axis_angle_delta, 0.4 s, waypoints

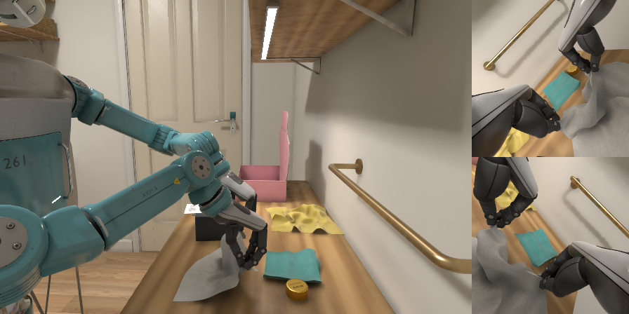R 587 -9 62, 2 0 -100, 97 23 2, 0, tips 16 36 124, 21 49 125, 4 46 125. L 567 137 73, 0 0 -100, -98 20 0, 0, tips 15 -39 125, 22 -50 126, 4 -46 125. Base. Camera 600 -537 378, -7 98 -19, 100 7 0

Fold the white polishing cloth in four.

right position: -0.2 -1.4 2.5; rotation: -0.06 1.00 0.00 0.5; thumb: 0.5 4.1 -2.2; index: -0.3 -2.6 -1.5; middle: 0.1 -1.3 -0.9
left position: 0.4 -0.5 2.7; thumb: 0.6 -4.0 -2.3; index: -0.3 2.7 -1.5; middle: 0.2 1.3 -0.8
base: 0.0 0.0 0.0
